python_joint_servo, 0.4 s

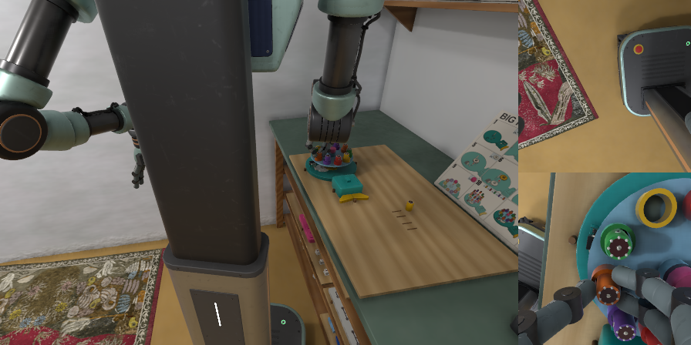R joints 4 -3 87 -3 -92 57, 442 -221 97, 0 0 -100, 54 -84 0, 13, tips 0 -15 146, 12 14 147, -12 16 147. L joints -48 16 127 11 -77 90, 160 282 110, 0 0 -100, -17 -99 0, 126, tips 0 75 145, 12 -74 147, -12 -74 147. Torso joints 919. Base. Camera -497 -170 608, 83 16 -54, 16 -99 -4
right.servo_j([0.077, -0.046, 1.526, -0.050, -1.602, 0.997])
right.gripper.move(0.013)
right.move_thumb(0.000, -0.015, 0.146)
right.move_index(0.012, 0.014, 0.147)
right.move_middle(-0.012, 0.016, 0.147)
left.servo_j([-0.844, 0.286, 2.213, 0.192, -1.350, 1.577])
left.gripper.move(0.126)
left.move_thumb(0.000, 0.075, 0.145)
left.move_index(0.012, -0.074, 0.147)
left.move_middle(-0.012, -0.074, 0.147)
torso.move(0.919)
base.move(0.000, 0.000, 0.000)

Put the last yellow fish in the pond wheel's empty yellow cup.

right.servo_j([0.074, -0.048, 1.573, -0.052, -1.644, 0.995])
right.gripper.move(0.022)
right.move_thumb(0.000, -0.020, 0.146)
right.move_index(0.012, 0.018, 0.147)
right.move_middle(-0.012, 0.018, 0.147)
